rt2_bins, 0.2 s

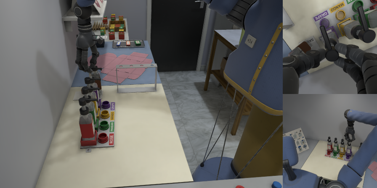R 840 -283 247, 2 1 -100, 64 77 2, 15, tips 0 -18 176, 15 19 178, -15 19 178. Base. Camera 848 684 710, -22 -80 -55, -96 26 0

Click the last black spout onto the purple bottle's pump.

0 129 128 128 128 128 128 255 128 128 128 128 128 128 128 128 128 128 128 128
